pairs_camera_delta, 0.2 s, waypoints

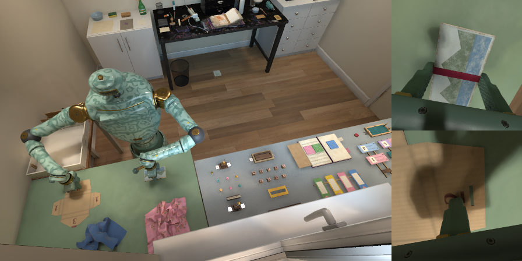R -732 355 1224, 4 57 82, -30 -78 55, 0. L -250 263 1196, 3 54 84, -19 -82 54, 71. Base. Camera 1203, -4 -55 -84

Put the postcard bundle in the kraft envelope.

R: position x=+31 y=-9 z=+18 rotation rx=+1.1 ry=-0.3 rz=-1.0 | L: position x=+0 y=+2 z=-1 rotation rx=+0.1 ry=+0.0 rz=+0.0 grip=-5 | base forward=+0 left=+0 turn_left=+0.0
